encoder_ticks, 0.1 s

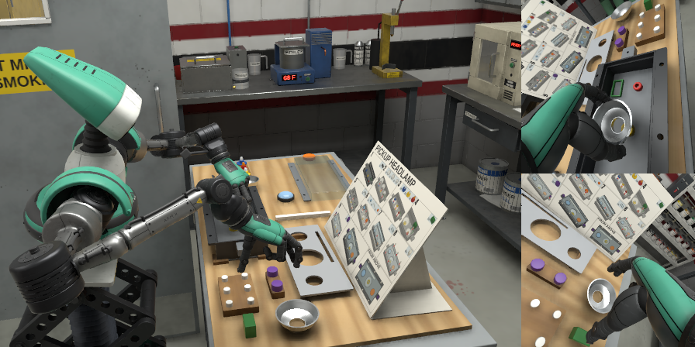R joints 65 100 -40 128 85 -67 33, 441 -352 156, 1 0 -100, 100 2 1, 96, tips 15 -12 123, 24 105 124, 6 106 125, -10 40 66, -22 39 60. L joints 69 51 -52 132 72 -78 19, 404 55 95, 1 0 -100, -59 81 0, 75, tips 15 -4 125, 24 -94 126, 6 -93 125, -10 -43 56, -22 -42 51. Torso joints 208. Base. Camera 293 -1270 773, 14 91 -40, 99 -16 -3
2789,3190,1597,3501,3017,1291,2420,96,15,-12,123,24,105,124,6,106,125,-10,40,66,-22,39,60,2838,2624,1460,3552,2871,1163,2261,75,15,-4,125,24,-94,126,6,-93,125,-10,-43,56,-22,-42,51,208,0,0,2048

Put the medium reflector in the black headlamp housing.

2789,3190,1597,3502,3017,1291,2420,96,15,-12,123,23,106,124,6,106,125,-10,40,66,-22,39,60,2834,2625,1459,3555,2870,1166,2262,60,16,-18,124,23,-87,127,6,-85,125,-10,-43,56,-22,-42,51,208,0,0,2048
